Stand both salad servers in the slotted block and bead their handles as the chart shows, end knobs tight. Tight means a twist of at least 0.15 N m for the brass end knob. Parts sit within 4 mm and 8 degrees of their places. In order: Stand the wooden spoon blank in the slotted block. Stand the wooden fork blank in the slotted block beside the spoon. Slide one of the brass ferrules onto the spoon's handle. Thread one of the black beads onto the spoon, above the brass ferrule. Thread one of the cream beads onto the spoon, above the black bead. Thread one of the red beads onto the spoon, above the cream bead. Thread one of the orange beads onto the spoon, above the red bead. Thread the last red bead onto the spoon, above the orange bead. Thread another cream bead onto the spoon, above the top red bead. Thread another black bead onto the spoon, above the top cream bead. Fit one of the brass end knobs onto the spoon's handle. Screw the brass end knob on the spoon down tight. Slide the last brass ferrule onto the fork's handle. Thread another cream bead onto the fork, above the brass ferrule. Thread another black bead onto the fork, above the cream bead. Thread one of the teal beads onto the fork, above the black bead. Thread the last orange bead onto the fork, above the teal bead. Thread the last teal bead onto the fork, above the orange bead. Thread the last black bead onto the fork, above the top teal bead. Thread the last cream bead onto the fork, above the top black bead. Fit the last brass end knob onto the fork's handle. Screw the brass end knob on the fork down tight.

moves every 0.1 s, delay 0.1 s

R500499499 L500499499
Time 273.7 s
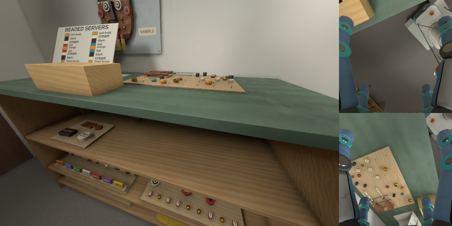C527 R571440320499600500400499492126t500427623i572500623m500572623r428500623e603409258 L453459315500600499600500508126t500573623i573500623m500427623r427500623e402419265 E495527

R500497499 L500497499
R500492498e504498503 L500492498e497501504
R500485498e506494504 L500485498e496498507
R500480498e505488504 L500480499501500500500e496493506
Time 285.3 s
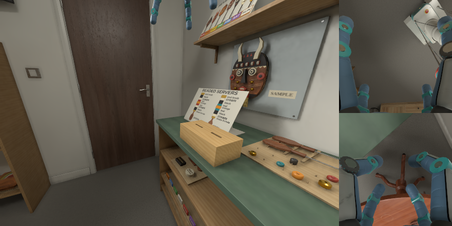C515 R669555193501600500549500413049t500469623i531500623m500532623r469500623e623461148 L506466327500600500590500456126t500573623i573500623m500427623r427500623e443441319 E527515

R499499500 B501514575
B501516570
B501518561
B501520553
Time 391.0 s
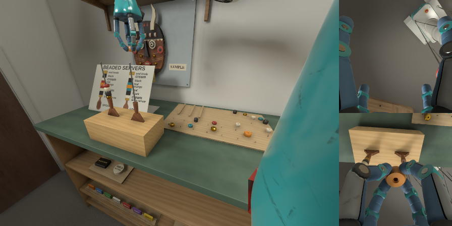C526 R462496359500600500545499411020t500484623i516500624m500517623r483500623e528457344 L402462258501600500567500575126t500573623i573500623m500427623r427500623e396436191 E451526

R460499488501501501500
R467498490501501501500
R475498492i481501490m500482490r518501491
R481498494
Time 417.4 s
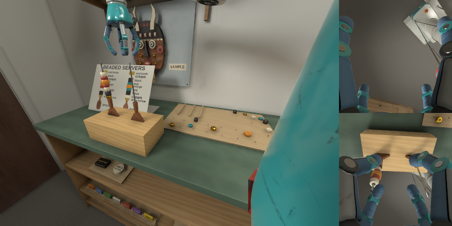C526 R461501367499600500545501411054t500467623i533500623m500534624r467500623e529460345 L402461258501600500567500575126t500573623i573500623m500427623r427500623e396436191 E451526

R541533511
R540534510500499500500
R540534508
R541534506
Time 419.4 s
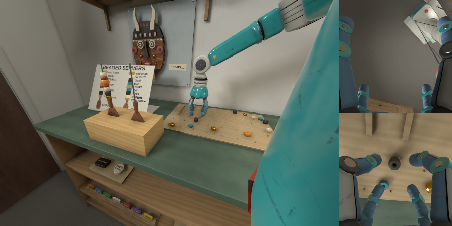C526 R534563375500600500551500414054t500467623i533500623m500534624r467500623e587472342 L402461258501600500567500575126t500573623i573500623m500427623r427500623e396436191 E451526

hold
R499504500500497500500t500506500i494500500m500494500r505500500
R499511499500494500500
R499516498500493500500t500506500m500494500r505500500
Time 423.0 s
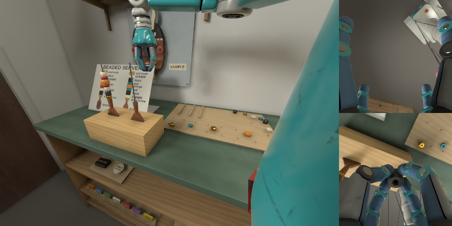C526 R473509370500600500573500432014t500487624i513500624m500515624r485500623e541464348 L402461258501600500567500575126t500573623i573500623m500427623r427500623e396436191 E451526

R461469485500496501500i486501492m499484492r512501494
R461473482500496501500i486501492m499484492r512501494
R461478479500497500500t500512494i485501492m499483491r512501494
R463484478501498500500i485501492m499483491r512501494
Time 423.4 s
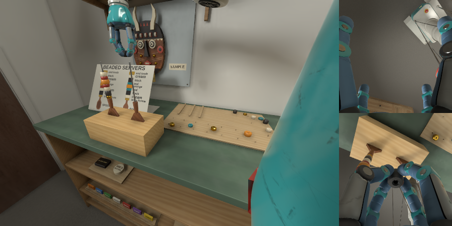C526 R458499364500600499576500435014t500488623i513500623m500515624r485500623e528460344 L402461258501600500567500575126t500573623i573500623m500427623r427500623e396436191 E451526

R468490479501498500500i485501492m499483491r513501494
R474494482500498500500t500513493i485501492m499482491r513501494
R479496485i484501492m499482491r513501494
R485497488500499501500i484501491m499482490r513501493
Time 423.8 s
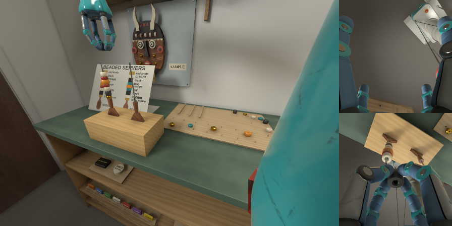C526 R444496356500600499578499438014t500488623i513500623m500515624r485500623e513458337 L402461258501600500567500575126t500573623i573500623m500427623r427500623e396436191 E451526

R492498493i484501491m499481490r514502493
Ri484502491m499481490r514502493
Rt500514492i483502491m499481490r514502493
Ri483502491m499481490r514502493
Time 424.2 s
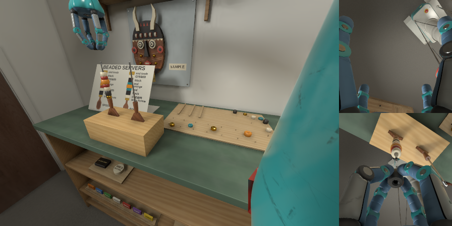C526 R441495354499600500579500438014t500488623i513500623m500515624r485500623e509457335 L402461258501600500567500575126t500573623i573500623m500427623r427500623e396436191 E451526

Ri483502490m499480489r515502492
Ri483502490m499480489r515502492
R501501500i483502490m499480489r514502493
R502506500501500499500i483502491m499480489r514502493
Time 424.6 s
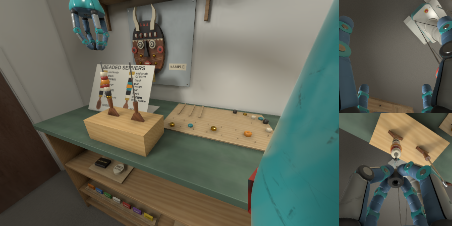C526 R441496354499600500579500438014t500488623i513500623m500515624r485500623e509457335 L402461258501600500567500575126t500573623i573500623m500427623r427500623e396436191 E451526

R502510500i483502491m499480489r514502493
R501513500i483502491m498480489r514502493
R501513499i483502491m498480489r514502493
R501512499i483502491m498480489r514502493
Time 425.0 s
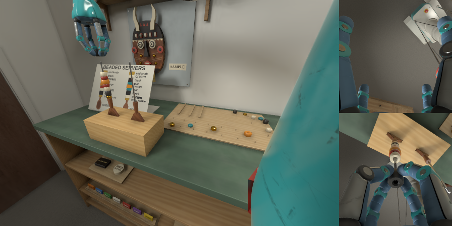C526 R441501354500600500579500438014t500488623i513500623m500515624r485500623e510459336 L402461258501600500567500575126t500573623i573500623m500427623r427500623e396436191 E451526

R501512499i483502491m498480489r514502493
R500513499i483502491m498480489r514502493
R500514500i483502491m498480489r514502493
R501515500i483502491m498480489r514502493
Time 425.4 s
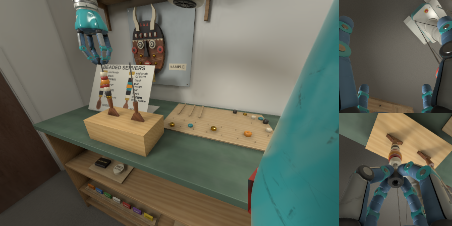C526 R441508354500600500579500438014t500488623i513500623m500515624r485500623e511463337 L402461258501600500567500575126t500573623i573500623m500427623r427500623e396436191 E451526

R501512499t500515492i483502491m498480489r514502493
R501506499i483502491m498480489r514502493
Ri483502491m498480489r514503493
Ri483503491m498480489r514503493
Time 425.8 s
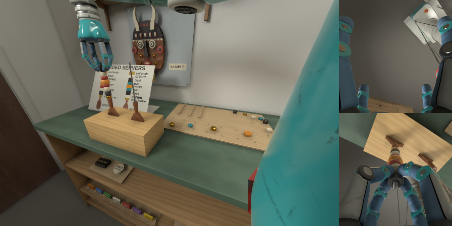C526 R441512354500600500579500438014t500488623i513500624m500515624r485500623e511465338 L402461258501600500567500575126t500573623i573500623m500427623r427500623e396436191 E451526

Ri483503491m498480489r514503493
Rt500508496i491501496m499489495r507501497
R501497499t500500499i499500500m500499500r501500500
R501493499t500498500i501500500m500501500r499500500
R501486499t500498500i503500500m500503500r497500500
R501478501t500497500i503500499m500504499r496500499
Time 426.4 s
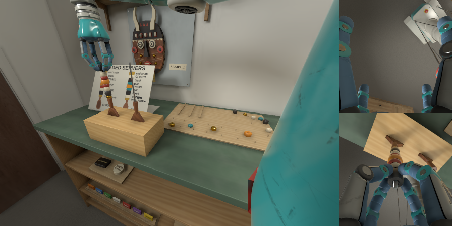C526 R441511354500600500579500438017t500486624i514500624m500516625r484500624e511465338 L402461258501600500567500575126t500573623i573500623m500427623r427500623e396436191 E451526

R502470502t500492499i508500499m500507499r492500499
R507469511500497500500t500484499i515500499m500514499r485500500
R515475525500493500500t500482500i518500500m500516500r483500501
R524488536500490500500r488500500
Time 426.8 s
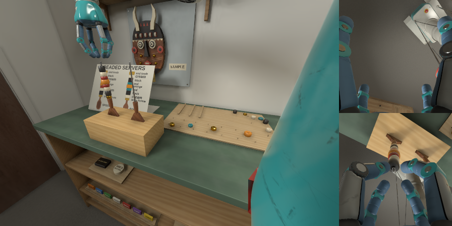C526 R442500356500600500580500440031t500478623i521500623m500523623r477500623e511460336 L402461258501600500567500575126t500573623i573500623m500427623r427500623e396436191 E451526

R530504539500489500500m500507500r494500500
R532520534500488500500
R533532524500487500500
R533539515500487500500
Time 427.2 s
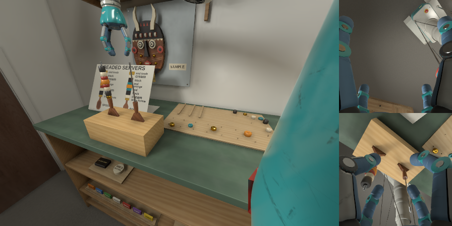C526 R454501372500600500588500453056t500465623i535500623m500535623r465500623e518460341 L402461258501600500567500575126t500573623i573500623m500427623r427500623e396436191 E451526

R533542509500489500500
R533542504500490500500
R534542500500489500500
R534542495499487500500
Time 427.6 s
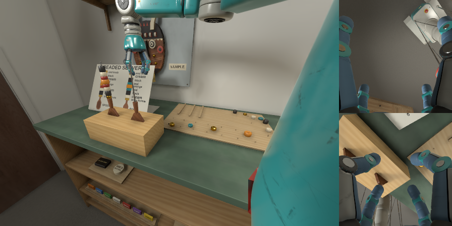C526 R468519376500600501595500469057t500465623i535500623m500535623r465500623e534469347 L402461258501600500567500575126t500573623i573500623m500427623r427500623e396436191 E451526

R534541490499486500500
R534540487500487500500
R534540485500488500500
R534539485499488500500
